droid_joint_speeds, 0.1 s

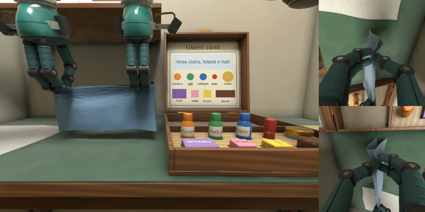R joints 128 37 -68 101 -95 99 91, 492 40 135, 31 -1 -95, -95 -1 -31, 0, tips 0 6 140, 12 19 145, -12 19 145. L joints 116 85 -63 127 -87 90 70, 477 214 128, 29 -1 -96, 96 0 29, 0, tips 0 10 143, 12 -7 145, -12 -7 145. Torso joints 337. Base. Head 0 7. Camera 182 0 120, 99 0 -12, 0 -100 0

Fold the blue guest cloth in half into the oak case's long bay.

[0.09, 0.12, 0.07, 0.10, 0.00, 0.07, 0.00, 1.00, 0.000, 0.000, 0.000, 0.000, 0.000, 0.000, 0.000, 0.000, 0.000, 0.12, -0.07, 0.08, 0.05, -0.08, 0.07, 0.15, 1.00, 0.000, 0.000, 0.000, 0.000, 0.000, 0.000, 0.000, 0.000, 0.000, 0.002, 0.000, 0.000, 0.00, 0.00, 0.00]
